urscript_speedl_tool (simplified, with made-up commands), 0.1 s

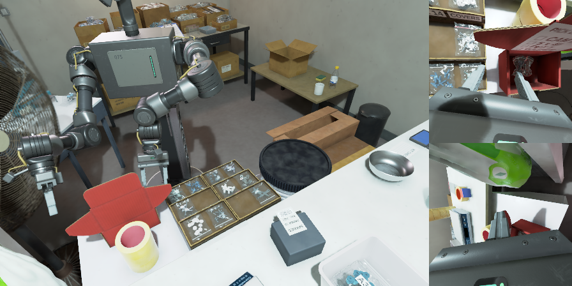R -548 597 455, 21 75 -63, -62 60 51, 0. L -278 682 625, -2 87 -49, -96 -16 -25, 66. Base. Camera 1618, -5 62 78, 100 8 0

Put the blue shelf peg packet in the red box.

right: speedl(in_tool([0.000, 0.000, 0.000, 0.00, 0.00, 0.00]), a=5)
right: rq_move(254)
left: speedl(in_tool([-0.090, -0.193, -0.023, 0.08, -0.05, 0.18]), a=5)
left: rq_move(102)
set_base([0.000, 0.000, 0.00])
